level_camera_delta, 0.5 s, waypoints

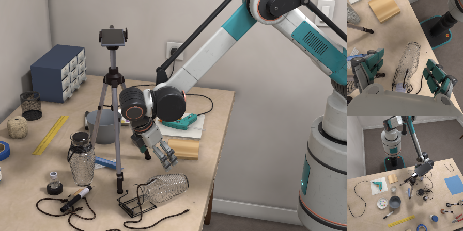R -25 867 1364, 29 90 34, 65 7 -76, 112. Camera 1017, 1 47 88, 100 -3 0

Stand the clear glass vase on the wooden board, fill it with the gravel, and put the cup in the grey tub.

R474530461488512502500
